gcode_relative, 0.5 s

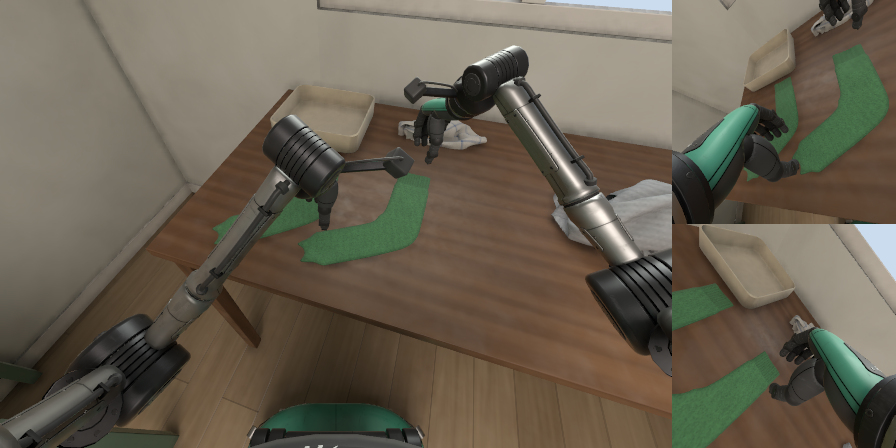R 627 -191 934, -1 0 -100, 99 10 -1, 46, tips 15 16 124, 21 78 125, 4 77 126, -12 79 122, -28 80 109. L 453 21 934, 0 0 -100, -100 -4 0, 47, tips 15 -16 124, 21 -77 125, 4 -78 125, -12 -78 122, -27 -81 109. Base. Head 0 45. Camera 130 0 1299, 62 0 -78, 0 -100 0

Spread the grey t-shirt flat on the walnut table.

T1 G91 G1 X-0.1 Y-0.5 Z-45.3
T2 G91 G1 X-0.5 Y0.1 Z-45.0 A0.0 B0.0 C0.0 S47.0
